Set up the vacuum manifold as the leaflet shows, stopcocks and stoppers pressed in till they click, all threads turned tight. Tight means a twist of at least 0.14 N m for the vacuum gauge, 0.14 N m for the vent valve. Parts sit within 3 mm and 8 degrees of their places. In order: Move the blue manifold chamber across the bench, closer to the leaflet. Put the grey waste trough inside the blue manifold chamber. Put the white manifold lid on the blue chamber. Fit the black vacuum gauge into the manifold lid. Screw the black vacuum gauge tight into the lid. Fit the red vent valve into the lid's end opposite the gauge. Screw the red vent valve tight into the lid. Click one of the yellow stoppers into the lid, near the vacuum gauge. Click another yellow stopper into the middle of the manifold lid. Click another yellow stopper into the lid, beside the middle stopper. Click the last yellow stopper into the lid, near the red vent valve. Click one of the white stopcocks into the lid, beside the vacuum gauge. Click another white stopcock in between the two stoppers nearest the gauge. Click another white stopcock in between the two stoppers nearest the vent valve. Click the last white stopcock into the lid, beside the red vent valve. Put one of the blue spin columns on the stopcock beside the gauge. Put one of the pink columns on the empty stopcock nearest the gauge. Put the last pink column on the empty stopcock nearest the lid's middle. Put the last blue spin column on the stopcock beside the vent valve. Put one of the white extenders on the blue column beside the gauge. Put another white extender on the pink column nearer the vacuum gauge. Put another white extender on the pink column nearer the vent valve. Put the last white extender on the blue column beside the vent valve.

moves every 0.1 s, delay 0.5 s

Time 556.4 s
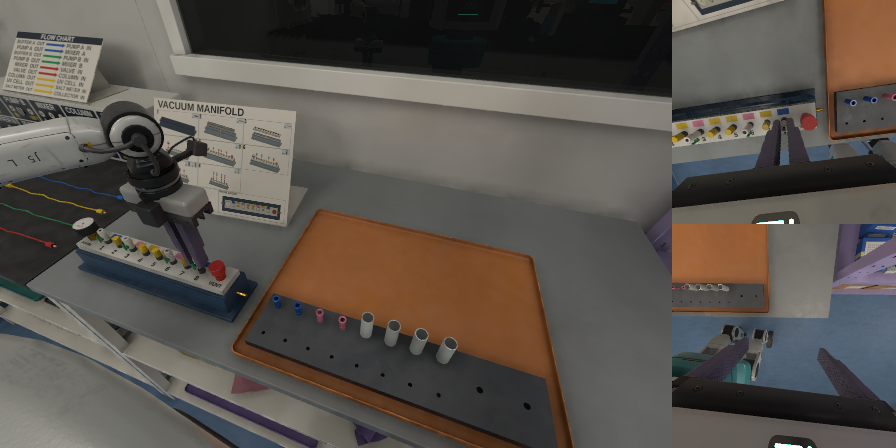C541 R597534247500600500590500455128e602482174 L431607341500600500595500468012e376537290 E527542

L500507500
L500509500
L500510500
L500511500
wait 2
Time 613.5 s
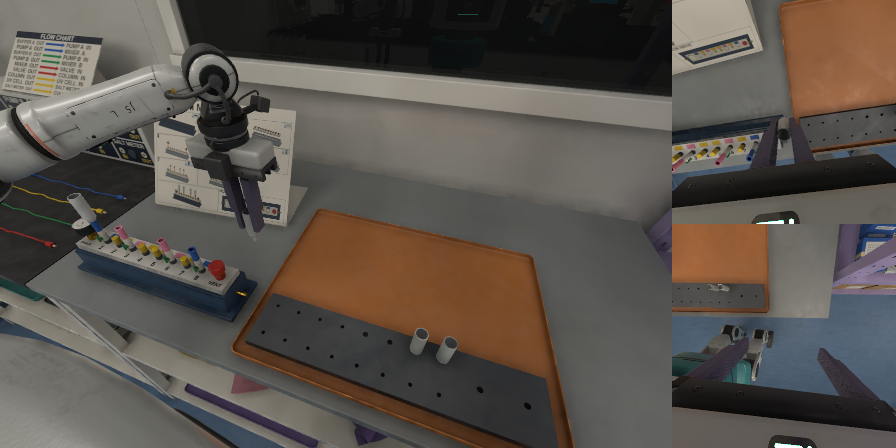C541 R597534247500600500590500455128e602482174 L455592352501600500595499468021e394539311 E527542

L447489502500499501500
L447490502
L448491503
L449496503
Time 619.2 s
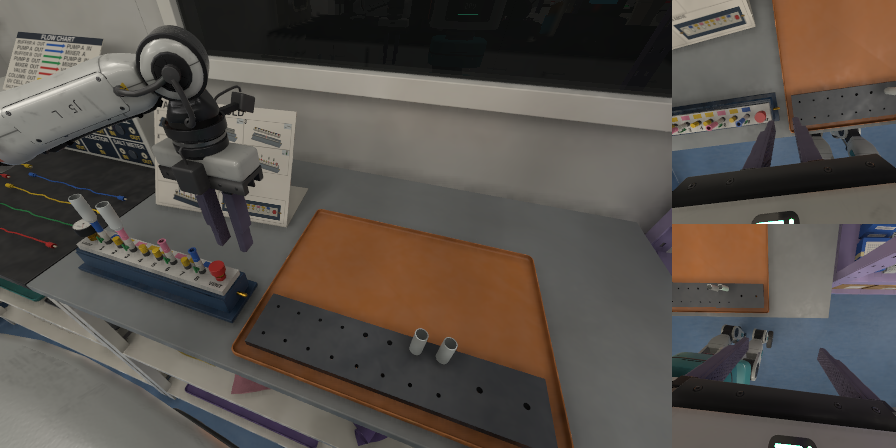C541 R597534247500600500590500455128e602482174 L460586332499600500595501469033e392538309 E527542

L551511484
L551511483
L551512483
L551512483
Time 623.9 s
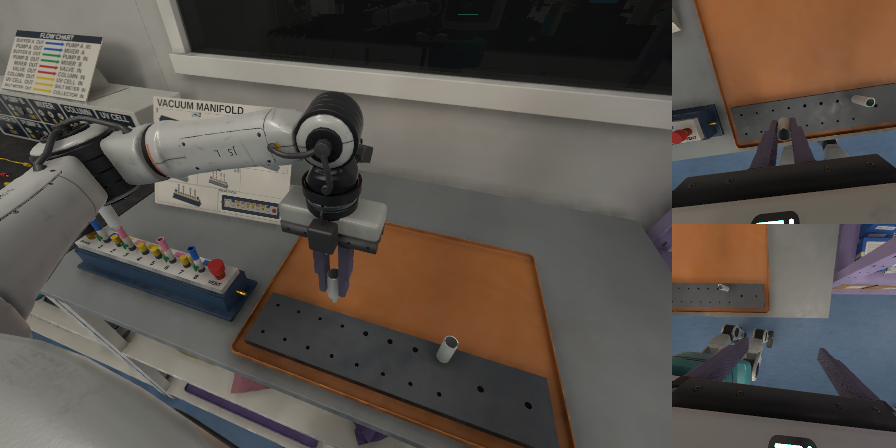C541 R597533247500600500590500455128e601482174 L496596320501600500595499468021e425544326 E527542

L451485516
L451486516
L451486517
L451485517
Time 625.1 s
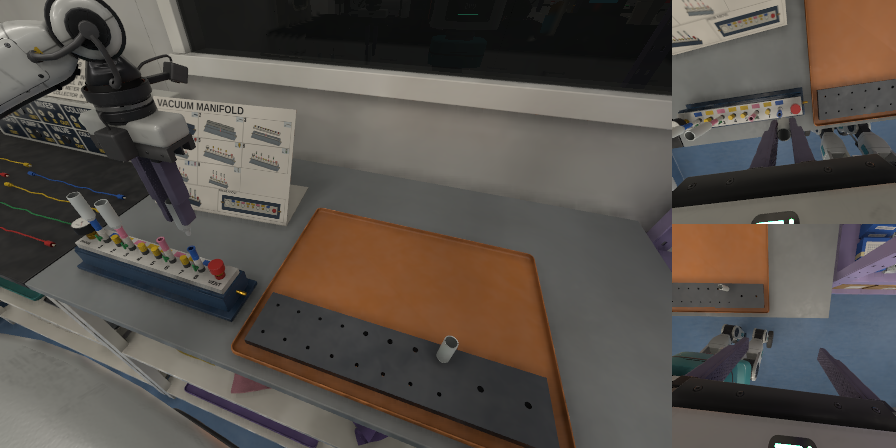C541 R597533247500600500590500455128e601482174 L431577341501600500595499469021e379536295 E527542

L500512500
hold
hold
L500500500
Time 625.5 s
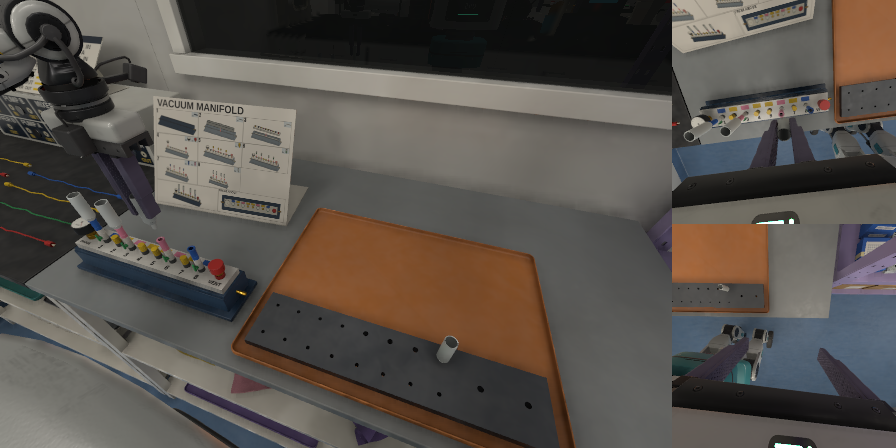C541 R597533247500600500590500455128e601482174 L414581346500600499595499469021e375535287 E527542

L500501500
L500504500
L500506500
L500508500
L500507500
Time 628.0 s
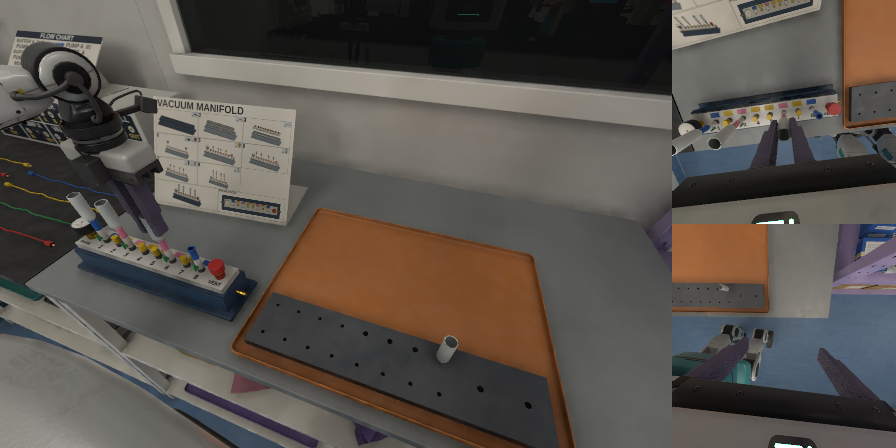C541 R597533247500600500590500455128e601482174 L414591346500600500595500469021e373534284 E527542

hold
L500489500
L500477500
L501464500
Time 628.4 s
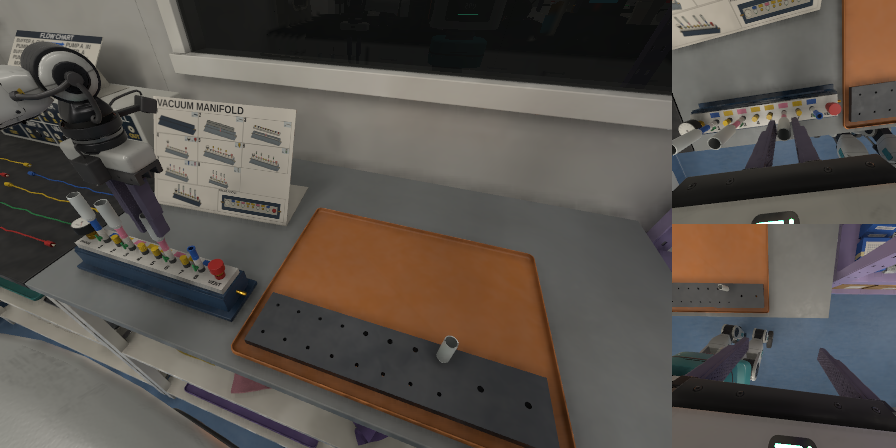C541 R597533247500600500590500455128e601482174 L414591346500600500595500469029e373534284 E527542

L505457498
L522467492
L540484487499500500504
L549499484
L550507484e514501520
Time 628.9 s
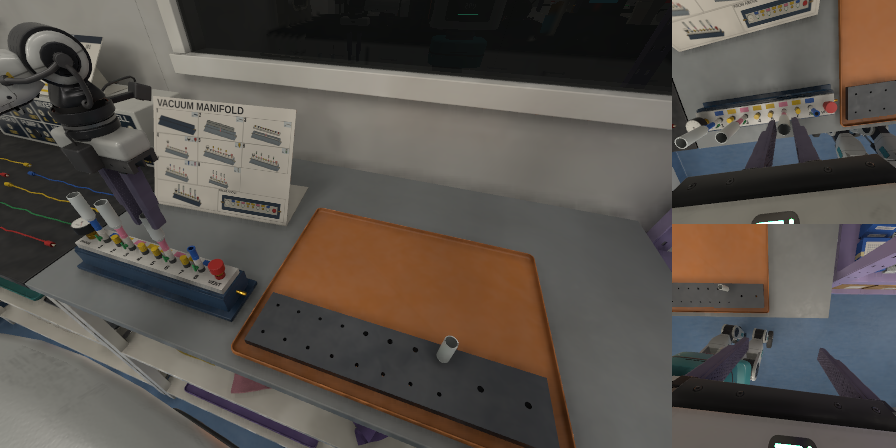C541 R597533247500600500590500455128e601482174 L414584346500600500595500469029e374534285 E527542

Re501499499 L550512483e515500521
L550513483e520502523
L550512483e522504527
L551512483e526504528
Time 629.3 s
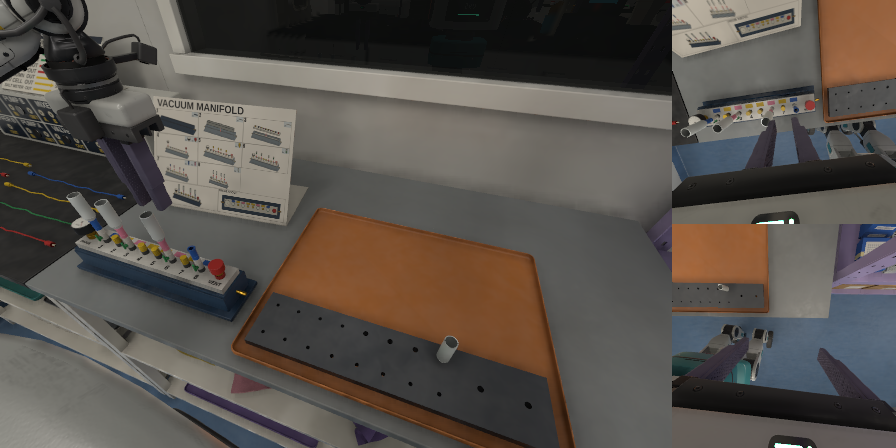C541 R597533247500600500590500455128e601482174 L426572343500600500595500469029e378535292 E527542

L550512483e531503528
L550512484e533503527
L550512484
L550512483
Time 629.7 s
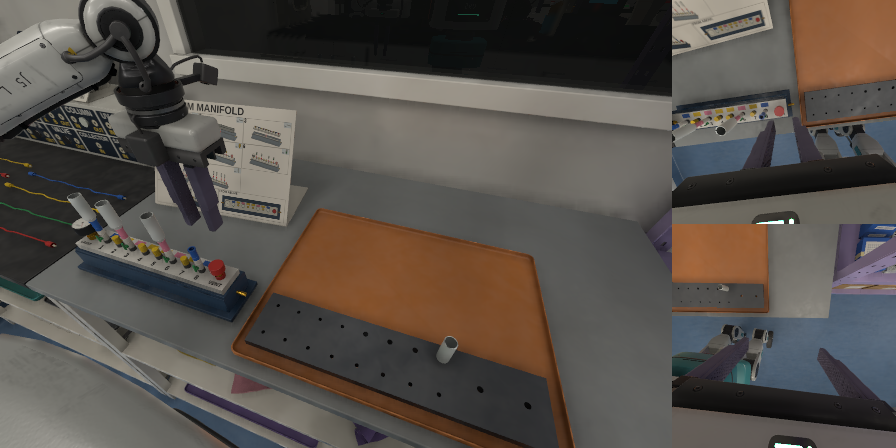C541 R597534247500600500590500455128e602482174 L448578336499600500595501469033e385536302 E527542

L550513483e541497522
L550513484e543494519
L550511484
L550512483
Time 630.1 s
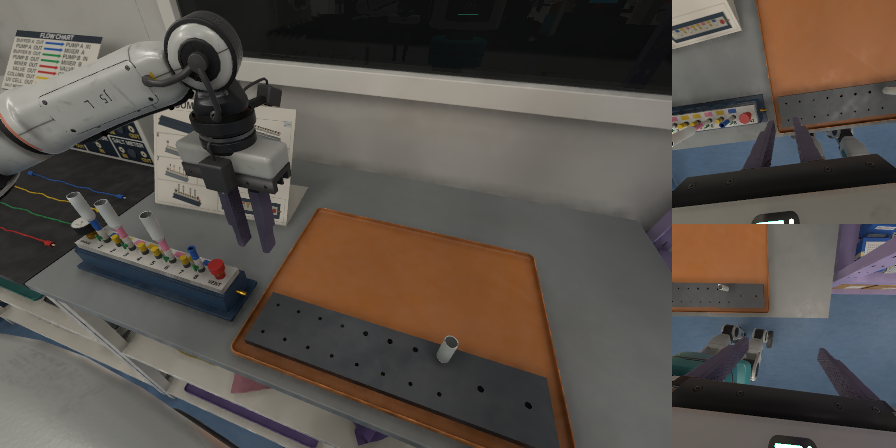C541 R597533247500600500590500455128e601482174 L470582329499600500595500469033e398537314 E527542

L549513484
L550512484
L550512483
L550512483
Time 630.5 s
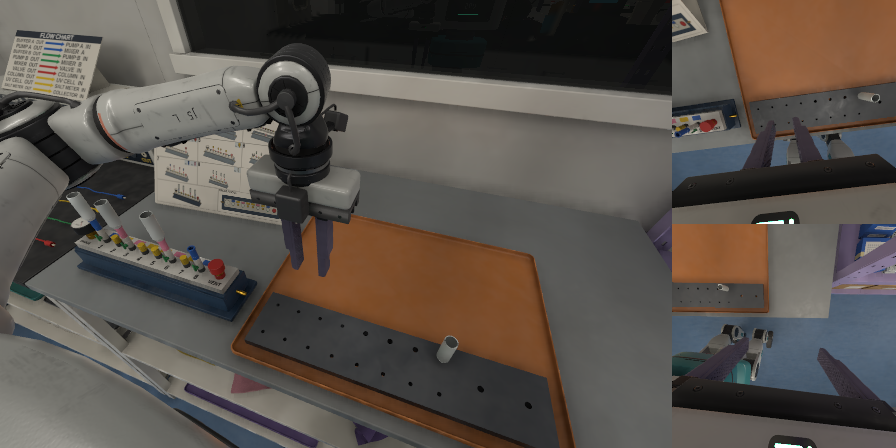C541 R597533247500600500590500455128e601482174 L492588322499600500595501469033e417537324 E527542

L550513484
L549514484
L545516485
L540519487
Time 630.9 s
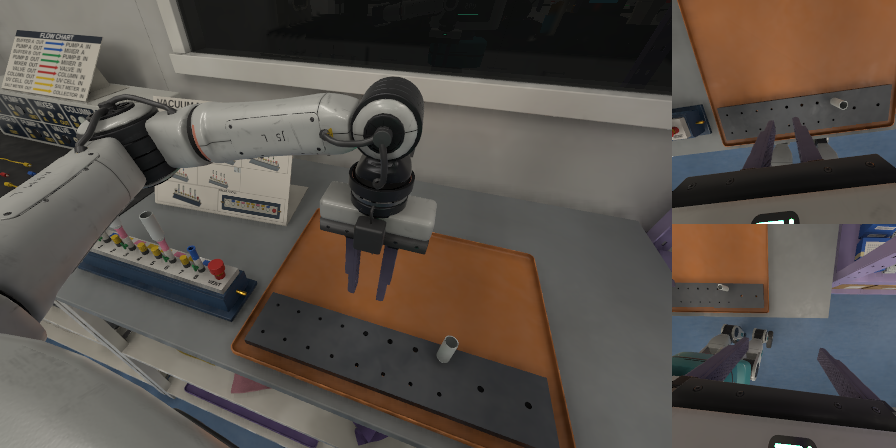C541 R597533247500600500590500455128e601482174 L514593315499600500595500469033e439539329 E527542

L528520492
L515518496
L506510499
L501503500
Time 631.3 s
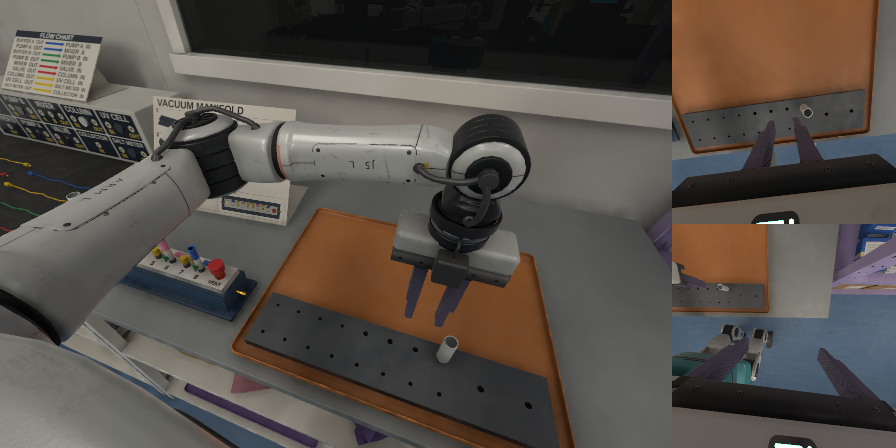C541 R597533247500600500590500455128e601482174 L535599308499600500595501469033e461541327 E527542

hold
hold
L500509500500501500500
L500518500
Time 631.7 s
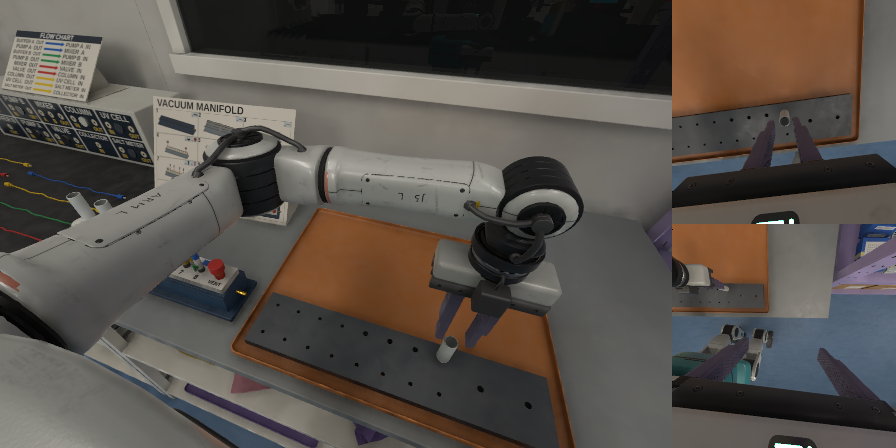C541 R597533247500600500590500455128e601482174 L546607304499600500595500469033e473545323 E527542

L500523500
L500523501
L500522500
L500517500
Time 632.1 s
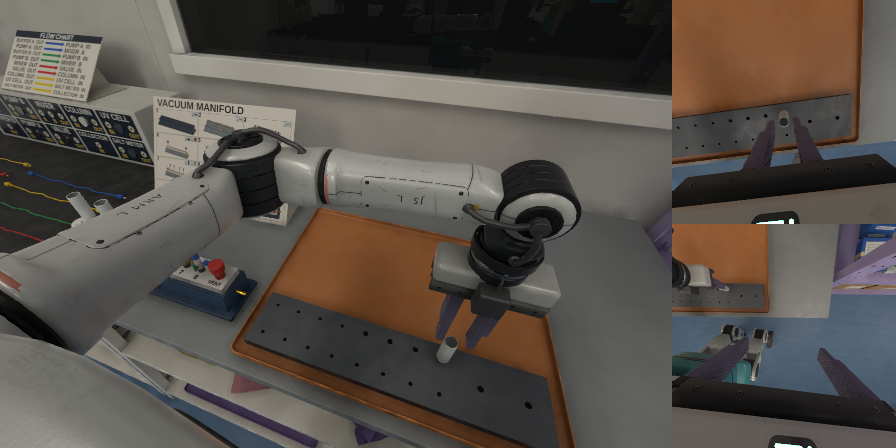C541 R597533247500600500590500455128e601482174 L546608304500600500595500468033e473545323 E527542

L500509500
L500503500
hold
L500500500500500500467
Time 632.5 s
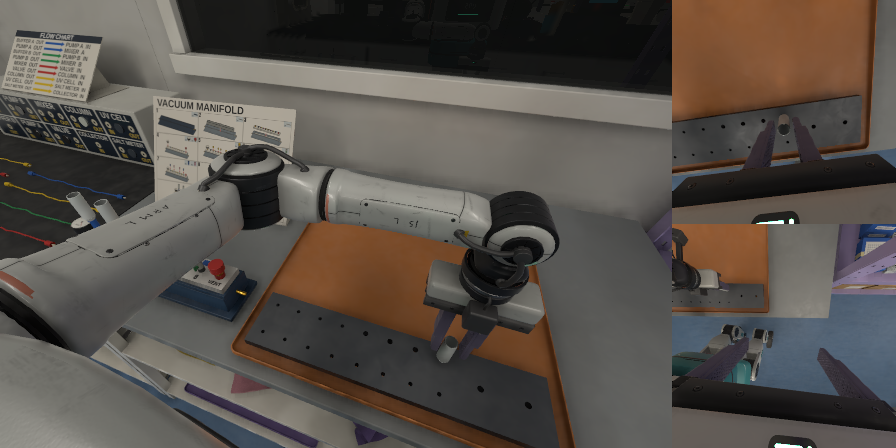C541 R597533247500600500590500455128e601482174 L546618304500600500595500468033e473550322 E527542

hold
hold
hold
hold
hold
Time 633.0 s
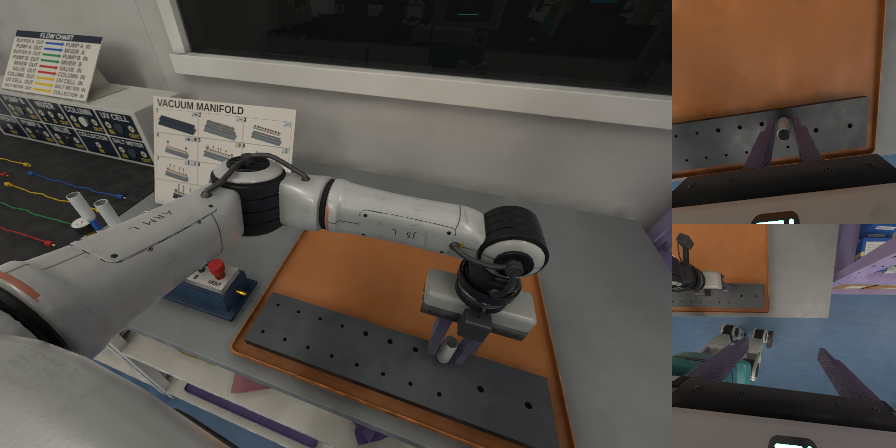C541 R597533247500600500590500455128e601482174 L546621304500600500595500468033e473552322 E527542

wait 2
L500489500
L498478501
L487470504
L475467508
L463471512
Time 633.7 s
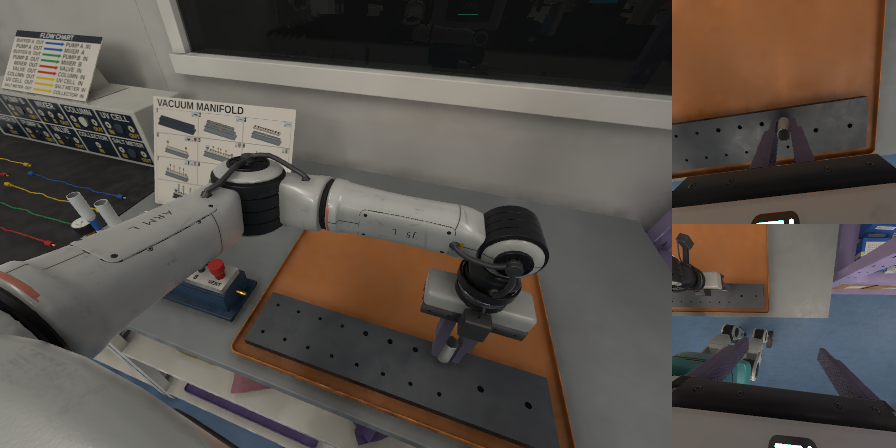C541 R597533247500600500590500455128e601482174 L546621304500600500595500468021e473552322 E527542

L456478515
L452484516
L450486516
L450487516
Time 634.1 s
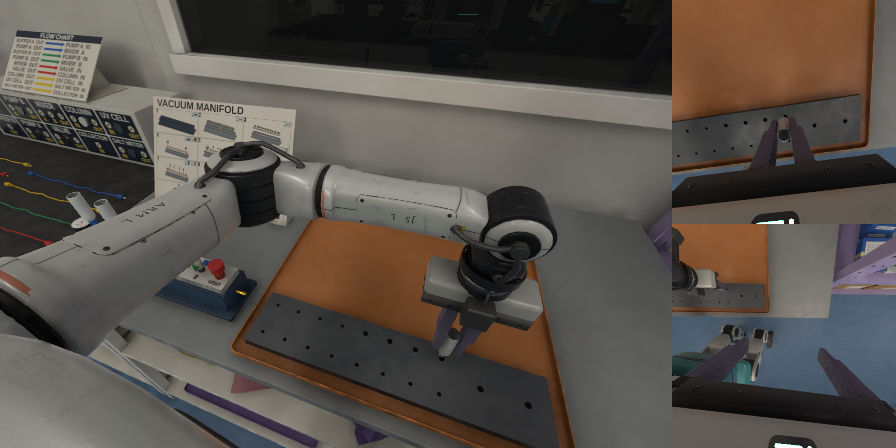C541 R597533247500600500590500455128e601482174 L544613305500600500595500468021e471548324 E527542

L451487516
L451488516
L451487516
L450487516
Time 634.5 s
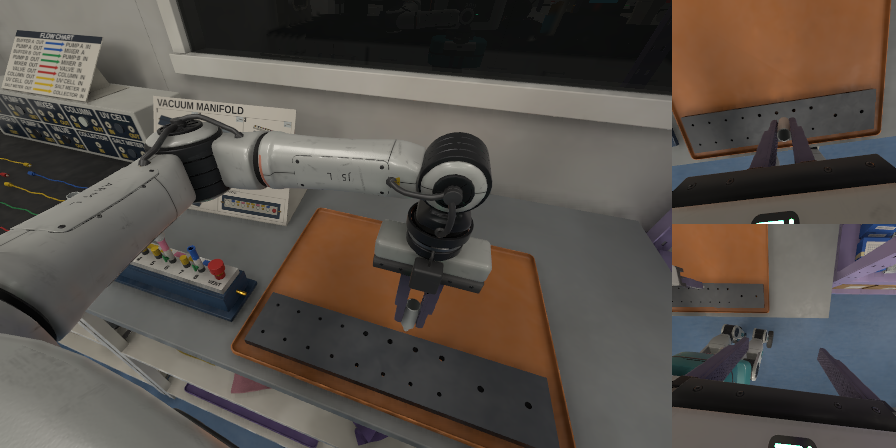C541 R597533247500600500590500455128e601482174 L526602311501600500595499468021e453543328 E527542

L450487516
L451487516
L451487517e455492478
L451487517e458492475
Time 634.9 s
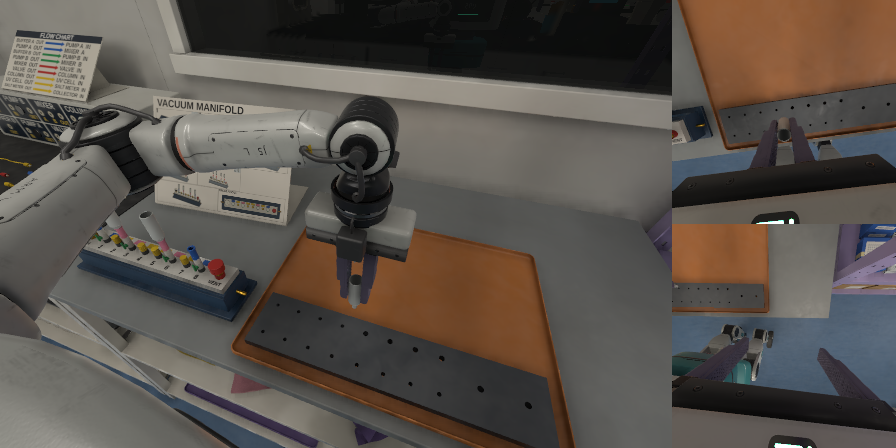C541 R597533247500600500590500455128e601482174 L504597318501600500595499468021e430541328 E527542

L451487516
L451487516
L451487516
L451487516
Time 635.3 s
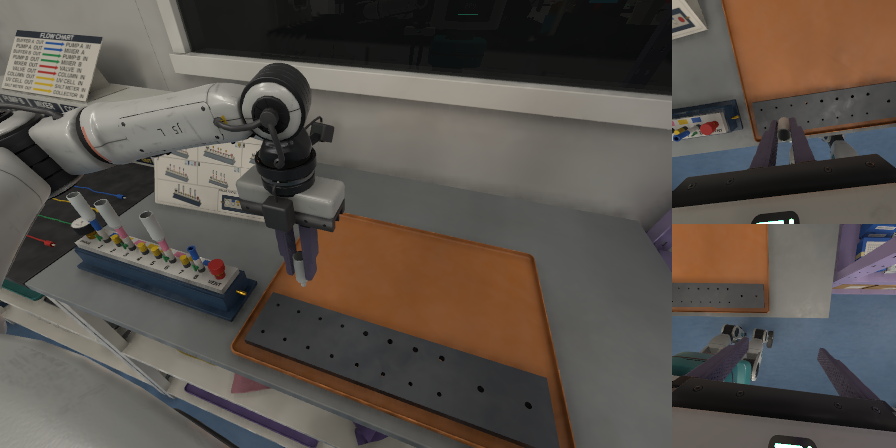C541 R597533247500600500590500455128e602482174 L482591324501600500595499468021e409539321 E527542

L451489517
L453495516
L457501514
L471508510
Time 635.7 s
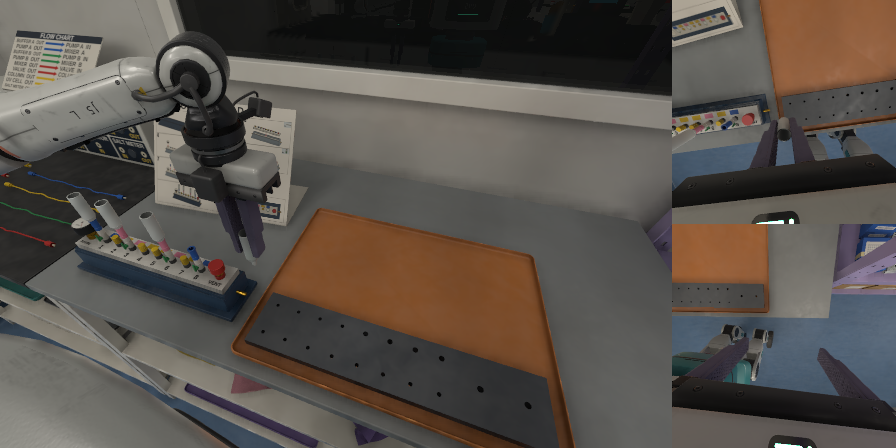C541 R597533247500600500590500455128e602482174 L461585331501600500595499468021e391536309 E527542

L485514505
L495511502
hold
hold
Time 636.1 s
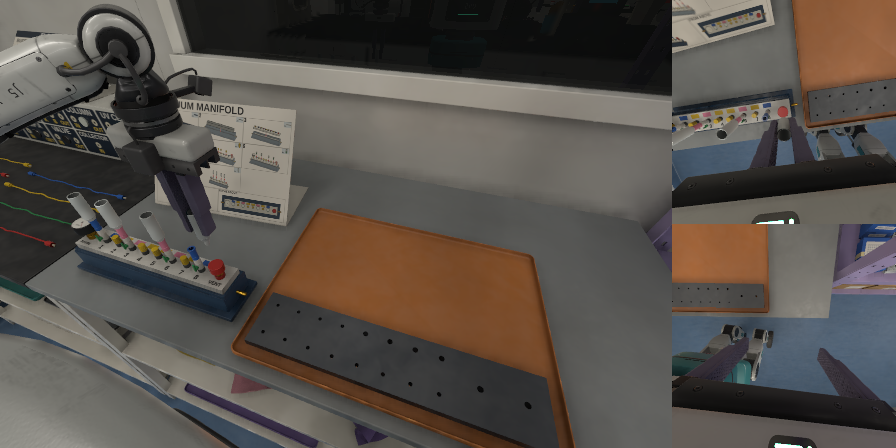C541 R597533247500600500590500455128e602482174 L440581338501600499595499468021e381536297 E527542

hold
L500503500
L500507500
L500508500
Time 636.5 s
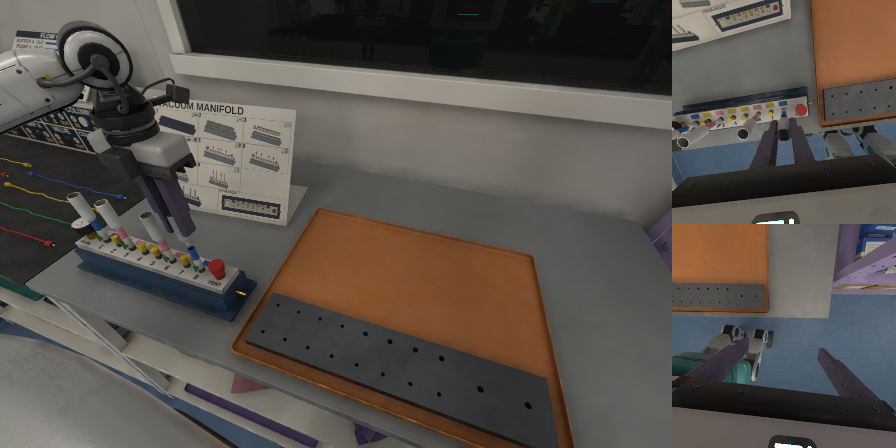C541 R597533247500600500590500455128e601482174 L431585341500600500595500468021e377536292 E527542

L500507500
L500504500
hold
hold
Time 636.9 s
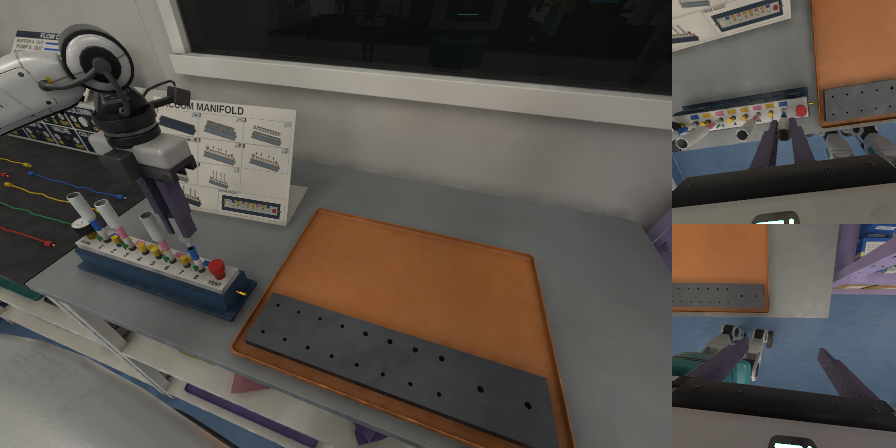C541 R597533247500600500590500455128e601482174 L431586341500600500595500468021e377536292 E527542

L500503500
L500506500
L500508500
L500507500
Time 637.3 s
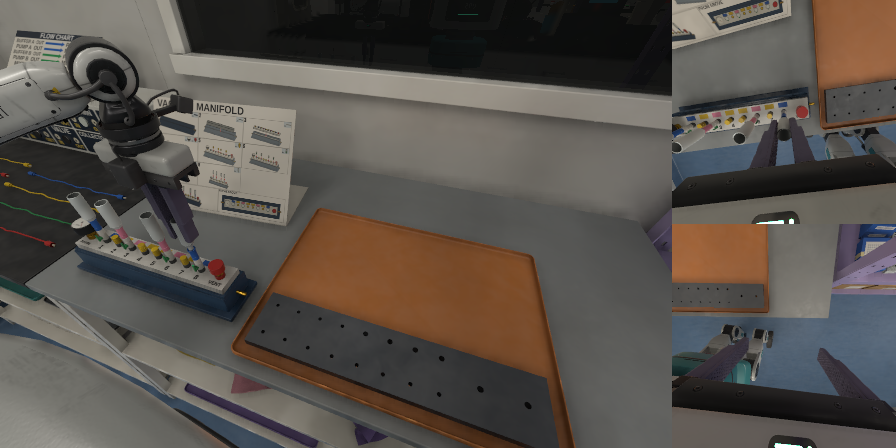C541 R597533247500600500590500455128e601482174 L431589341500600500595500468021e377536291 E527542

L500504500
hold
hold
L500501500
L500500500500499500510
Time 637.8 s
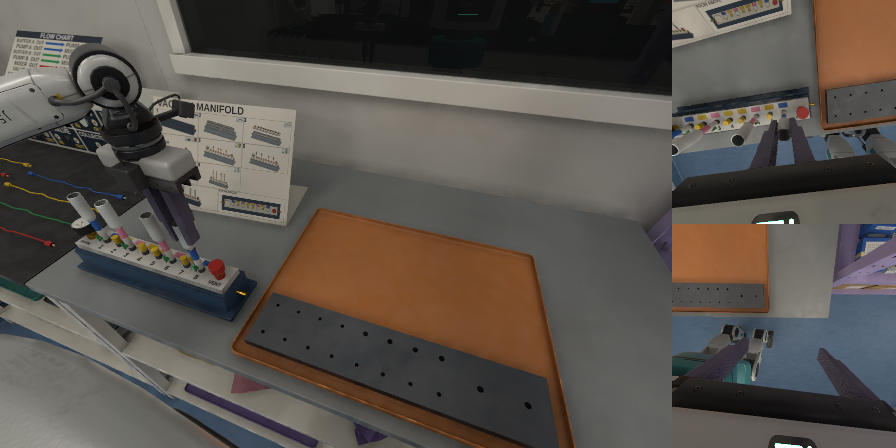C541 R597533247500600500590500455128e601482174 L431591341500600500595500468021e377536291 E527542

L500500500500499500508
L500500500500500500500
hold
hold
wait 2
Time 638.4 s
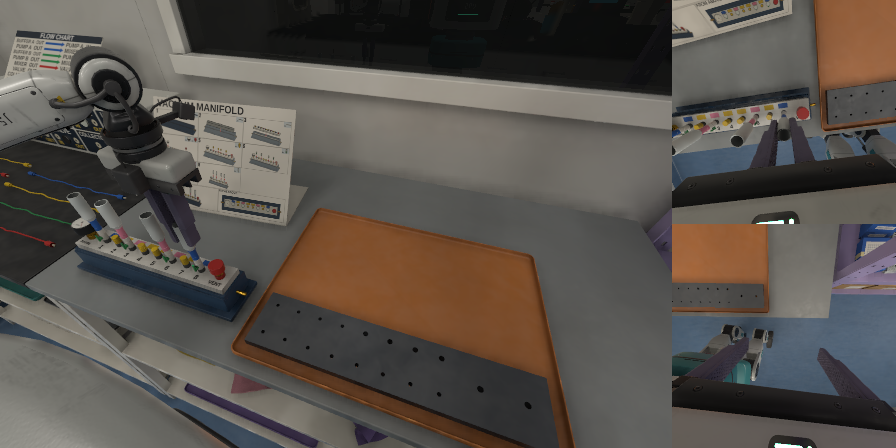C541 R597533247500600500590500455128e601482174 L431591341500600500595500469021e377536291 E527542

hold
L500492500
L500482500
L500471500
L500464500
L500462500
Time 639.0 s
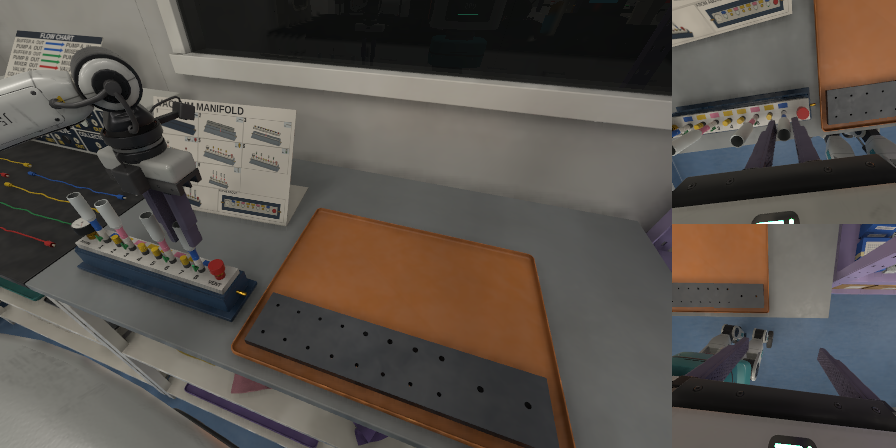C541 R597533247500600500590500455128e601482174 L431591341500600500595500468029e377536291 E527542

L500465500
L500474500
Re499500500 L501483500e503492504
L500490500e502490500
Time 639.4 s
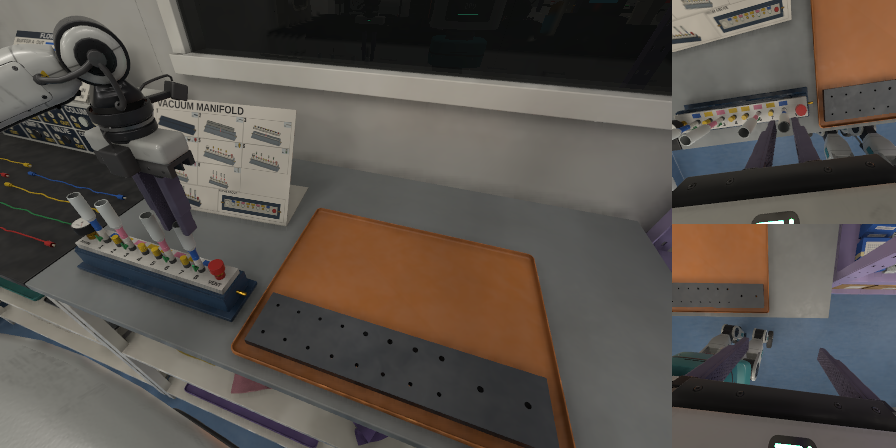C541 R597533247500600500590500455128e601482174 L431582341500600500595500468029e378536292 E527542

Le500492498
L500498500
hold
hold
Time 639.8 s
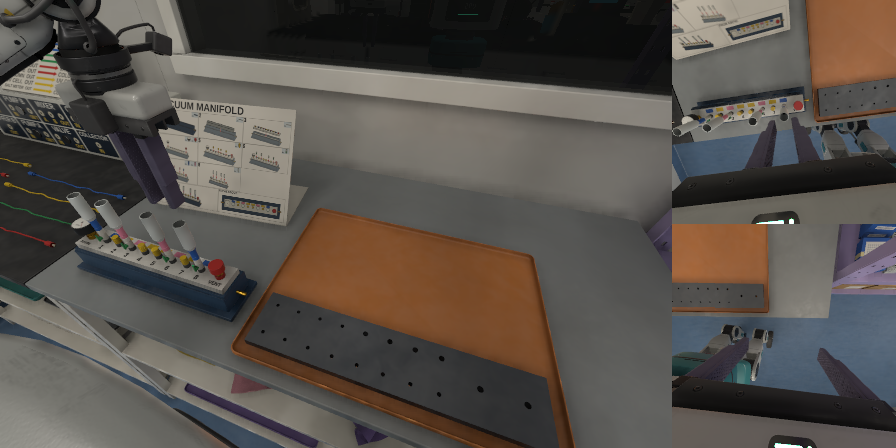C541 R597533247500600500590500455128e601482174 L431568341500600500595500468029e380534296 E527542

hold
hold
hold
hold
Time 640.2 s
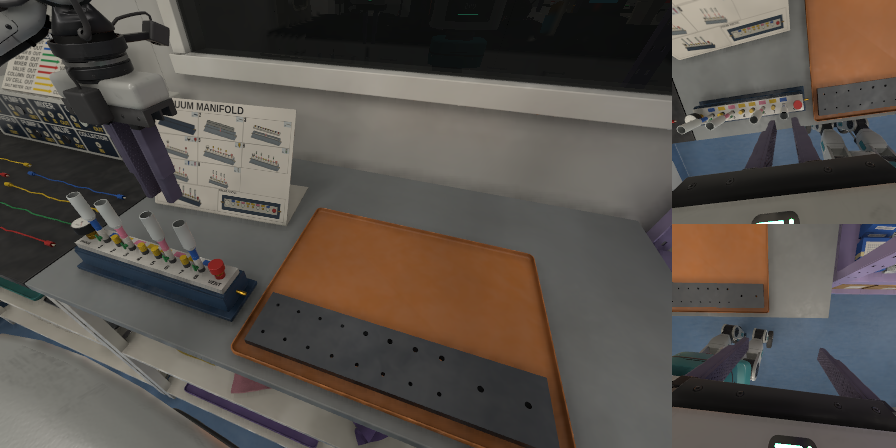C541 R597533247500600500590500455128e601482174 L431566341500600500595500468029e380531296 E527542

hold
hold
hold
hold
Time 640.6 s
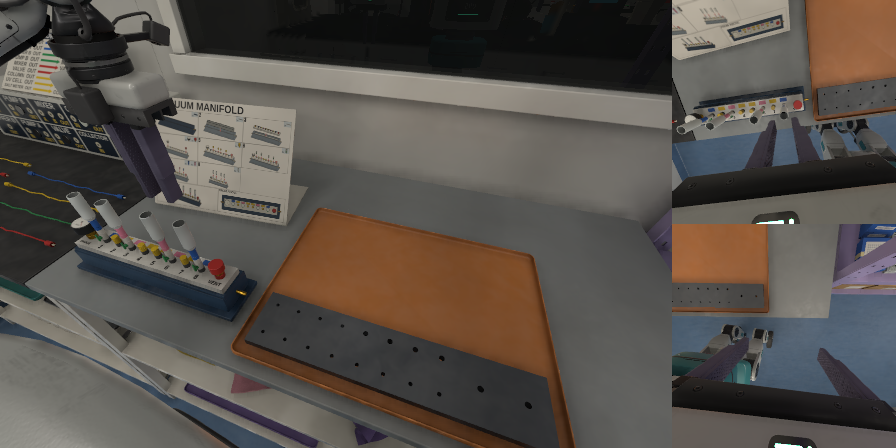C541 R597533247500600500590500455128e601482174 L431566341500600500595500468029e381531296 E527542

hold
hold
hold
hold
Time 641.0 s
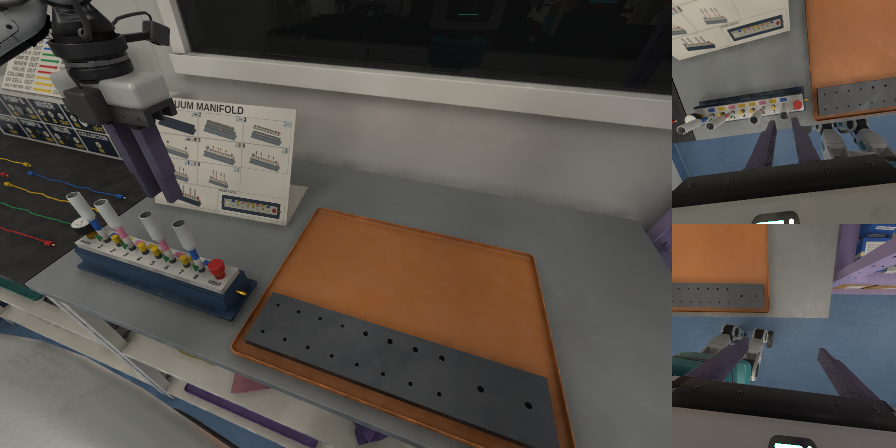C541 R597533247500600500590500455128e601482174 L431566341500600500595500468029e381531296 E527542

done
